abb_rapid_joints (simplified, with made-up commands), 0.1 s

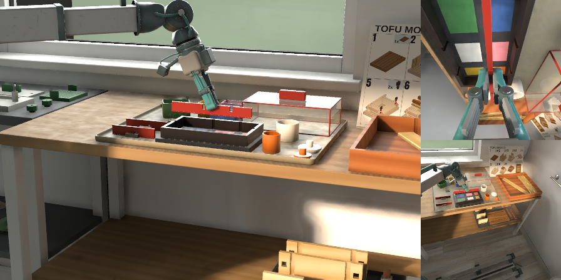R joints 51 91 129 152 -15 -73 41, 518 -666 97, 0 -40 -92, 100 1 0, 5. Torso joints 640. Base. Camera -1052 -1285 467, 90 36 -27, 37 -93 0
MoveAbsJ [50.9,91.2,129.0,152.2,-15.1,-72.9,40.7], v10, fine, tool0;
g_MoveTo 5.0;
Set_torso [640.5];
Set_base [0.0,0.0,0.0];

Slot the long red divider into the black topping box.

MoveAbsJ [51.7,90.0,130.1,153.2,-15.2,-71.5,40.2], v150, fine, tool0;
g_MoveTo 0.5;
